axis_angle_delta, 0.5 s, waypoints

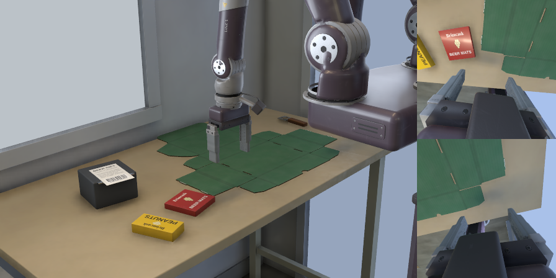R 342 -238 910, 0 0 -100, 0 -100 0, 94. L 341 232 911, 0 0 -100, 0 -100 0, 94. Base. Camera -615 1099 1426, 72 -60 -35, -65 -76 -3

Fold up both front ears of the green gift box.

right position: 0.0 0.1 0.0; rotation: -0.62 -0.78 0.03 0.1
left position: 0.0 0.1 0.0; rotation: -0.69 -0.72 0.09 0.1
base: 2.9 -4.6 4.9
